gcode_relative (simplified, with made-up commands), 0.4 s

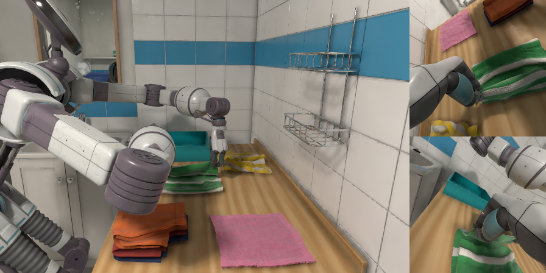R 512 75 94, 15 31 -94, 40 85 35, 0, tips 15 44 153, 26 61 154, 6 59 154. L 729 42 91, -2 35 -93, -5 93 36, 0, tips 20 -41 153, 28 -61 154, 6 -60 153. Base. Camera 414 -1132 543, 22 94 -26, 97 -22 1

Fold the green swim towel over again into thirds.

T1 G91 G1 X-3.5 Y-19.6 Z-15.8 A3.2 B-1.3 C-1.3 S0.0
T2 G91 G1 X-2.0 Y-18.5 Z-14.6 A4.1 B0.0 C-0.4 S0.0
